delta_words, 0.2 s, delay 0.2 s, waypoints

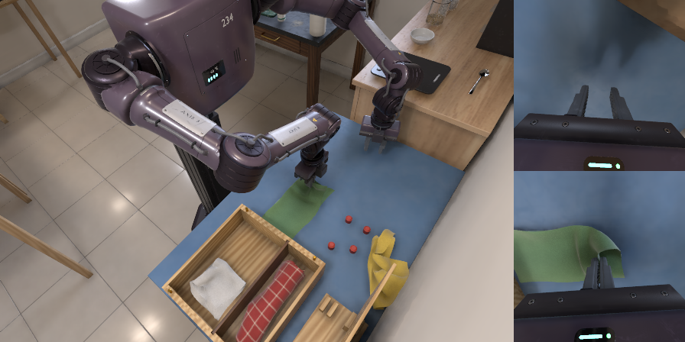R 84 847 562, -2 100 -1, 66 2 75, 2. L 306 837 678, 0 100 0, 94 0 -35, 35. Base. Camera 901, -8 80 59, 99 10 0

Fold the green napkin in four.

R right 15 down 15 away 20 tipaway 0 open 3 L right 0 tipaway 0 B500500500
